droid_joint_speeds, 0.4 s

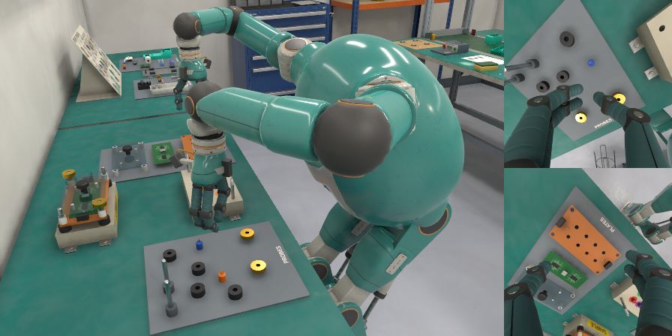R joints 105 99 -58 128 110 -94 -78, 389 -292 940, 0 0 -100, -71 71 0, 110, tips 0 -64 146, 12 63 147, -12 63 147. L joints 118 82 -80 125 -81 87 -61, 436 222 887, 4 5 -100, -64 -77 -7, 14, tips 0 16 145, 12 -15 146, -12 -15 146. Torso joints 366. Base. Camera 520 891 1347, -21 -86 -46, -96 26 -5

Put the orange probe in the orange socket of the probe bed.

[0.00, 0.00, 0.00, 0.00, 0.00, 0.00, -0.01, 0.13, 0.000, 0.000, 0.000, 0.000, 0.000, 0.000, 0.000, 0.000, 0.000, -0.17, 0.44, -0.13, -0.05, -0.11, -0.18, -0.52, 0.88, 0.000, 0.000, 0.000, 0.000, 0.000, 0.000, 0.000, 0.000, 0.000, 0.000, 0.000, 0.000, 0.000]
